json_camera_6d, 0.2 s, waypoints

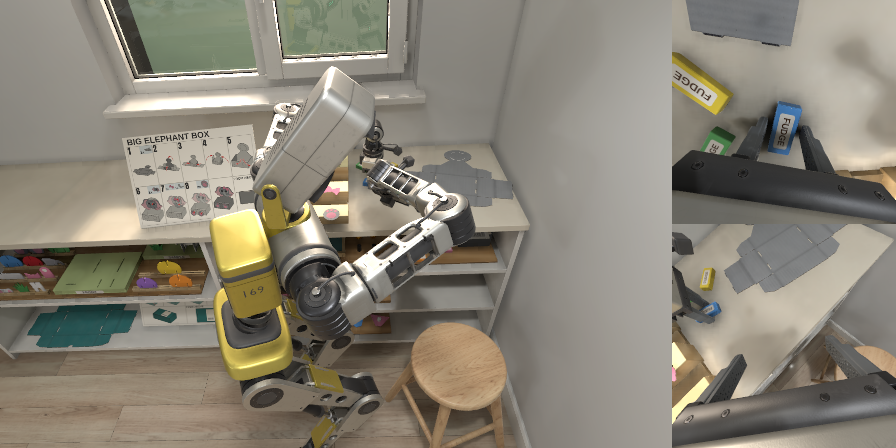R 195 -67 1246, 38 28 88, 81 36 -46, 110. L 134 -153 1513, 5 74 67, -34 64 -69, 45. Base. Camera 923, -5 -74 -67
{"right": {"position": [0.195, -0.067, 1.246], "rotation": [0.447, -0.890, 0.092, 0.812, 0.360, -0.460], "gripper": 0.110}, "left": {"position": [0.134, -0.153, 1.513], "rotation": [0.940, 0.190, -0.285, -0.338, 0.645, -0.685], "gripper": 0.045}, "base": [0.000, 0.000, 0.000]}

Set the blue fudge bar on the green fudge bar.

{"right": {"position": [0.195, -0.067, 1.246], "rotation": [0.447, -0.890, 0.092, 0.812, 0.360, -0.460], "gripper": 0.110}, "left": {"position": [0.134, -0.153, 1.513], "rotation": [0.940, 0.190, -0.285, -0.338, 0.645, -0.685], "gripper": 0.027}, "base": [0.000, 0.000, 0.000]}
